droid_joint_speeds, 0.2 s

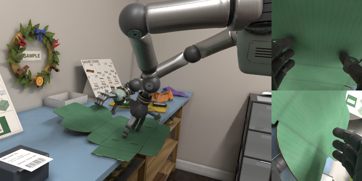R joints 64 29 -101 55 -5 27 65, 729 -82 57, 41 77 -49, 23 44 87, 57, tips 0 -39 146, 23 36 147, 0 36 147, -23 36 147. L joints 83 16 -119 100 -54 -31 84, 515 38 24, 35 -6 -93, -5 100 -8, 79, tips 0 49 145, 23 -48 146, 0 -48 147, -23 -48 147. Torso joints 821. Base. Camera 115 974 391, 38 -91 -18, -91 -40 8

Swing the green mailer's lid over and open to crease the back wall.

[0.27, 0.16, -0.34, 0.36, 0.24, 0.11, -0.38, 0.53, 0.000, -0.015, -0.006, 0.000, 0.014, 0.000, 0.000, 0.015, 0.000, 0.000, 0.015, 0.000, -0.03, -0.01, -0.01, -0.04, 0.03, 0.00, -0.03, 0.37, 0.000, 0.000, 0.000, 0.000, 0.000, 0.000, 0.000, 0.000, 0.000, 0.000, 0.000, 0.000, -0.001, 0.000, 0.000, 0.00]
